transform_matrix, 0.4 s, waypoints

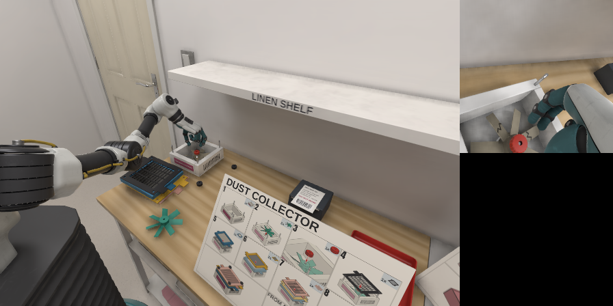R 638 -370 102, 0 0 -100, 1 -100 0, 39, tips 15 20 124, 24 74 125, 7 74 125, -10 40 66, -21 39 59. Base. Camera -265 -561 647, 83 3 -55, 3 -100 -1
matrix: 1.000 0.011 -0.001 0.638 0.011 -1.000 0.000 -0.370 -0.001 0.000 -1.000 0.102; gripper: 0.039; thumb: 0.015 0.020 0.124; index: 0.024 0.074 0.125; middle: 0.007 0.074 0.125; ring: -0.010 0.040 0.066; little: -0.021 0.039 0.059
base: 0.000 0.000 0.000

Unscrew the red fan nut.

matrix: 1.000 0.012 -0.001 0.636 0.012 -1.000 0.000 -0.372 -0.001 0.000 -1.000 0.085; middle: 0.007 0.073 0.125; ring: -0.010 0.041 0.065
